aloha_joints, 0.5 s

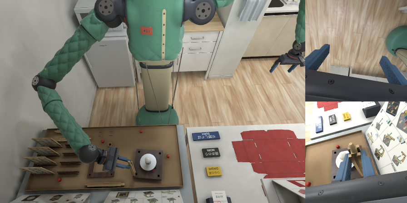R joints 48 49 -65 99 106 -49 117, 760 -132 267, 7 80 -60, 100 -5 5, 21. L joints 26 127 -91 114 115 -28 -29, 150 849 315, 0 0 -100, 0 -100 0, 110. Torso joints 944. Base. Camera 983 25 1146, -57 -4 -82, -2 100 -3
[0.449, 2.216, -1.582, 1.989, 2.014, -0.488, -0.502, 1.00, 0.837, 0.853, -1.134, 1.720, 1.856, -0.852, 2.051, 0.19, 0.944, 0.000, 0.000, 0.000]

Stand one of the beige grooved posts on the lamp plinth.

[0.450, 2.216, -1.583, 1.989, 2.015, -0.489, -0.503, 1.00, 0.819, 0.835, -1.128, 1.690, 1.889, -0.855, 2.052, 0.00, 0.944, 0.000, 0.000, 0.001]
